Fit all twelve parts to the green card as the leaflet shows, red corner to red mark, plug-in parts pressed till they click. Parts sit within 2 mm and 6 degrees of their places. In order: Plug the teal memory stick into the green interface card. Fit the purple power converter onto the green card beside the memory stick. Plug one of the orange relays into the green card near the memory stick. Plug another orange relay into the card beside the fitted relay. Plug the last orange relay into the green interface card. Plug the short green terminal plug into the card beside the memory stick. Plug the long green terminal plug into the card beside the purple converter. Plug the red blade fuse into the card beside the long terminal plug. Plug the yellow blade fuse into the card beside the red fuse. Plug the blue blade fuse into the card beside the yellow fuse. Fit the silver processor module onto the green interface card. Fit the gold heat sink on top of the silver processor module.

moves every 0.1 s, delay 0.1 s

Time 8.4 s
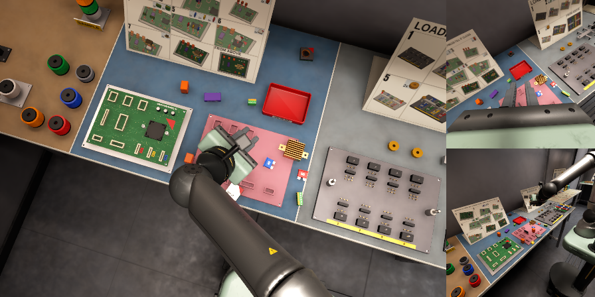C575 R514696309548565559572510431018e540615213

R485550510499486498500
R488552508499486498500
R491552506500486497500
R494553504500486497500e480513526
R495551503500486497500
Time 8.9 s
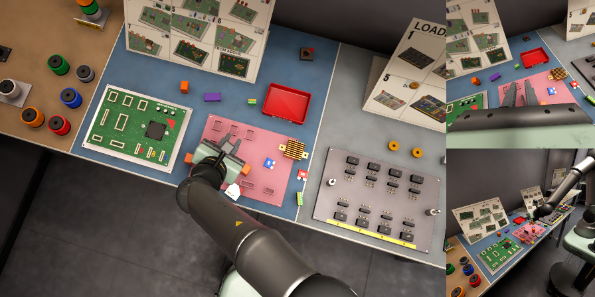C575 R507725314534563569588505452018e531620228

R496543502500487497500
R498533501500488497500
R499518500500492498500
R499506499
hold
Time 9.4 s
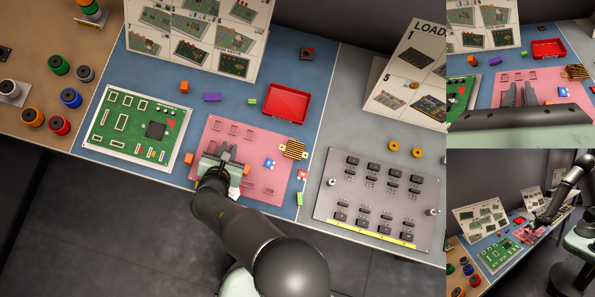C575 R505742315523562575595500470018e523627240

hold
R502510503
R503520504
R502523504
R500521501501499500500
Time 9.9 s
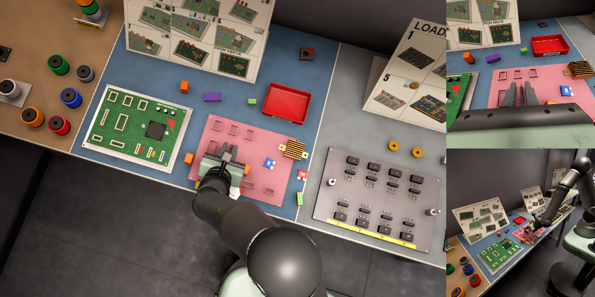C575 R506748316523562575595500470018e521629244

R500519500
R500516500500500500500
R500509500
hold
hold
